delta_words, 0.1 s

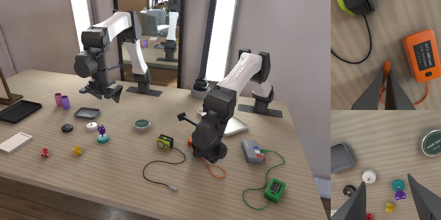R -221 433 803, -3 100 0, 95 2 -33, 75. L 114 547 611, -9 99 11, 80 1 60, 10. Camera 560, 0 52 86, 100 -1 0

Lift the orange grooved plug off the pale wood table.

R right 0 L left 5 up 1 near 4 tipnear 1 tipleft 2 open 17
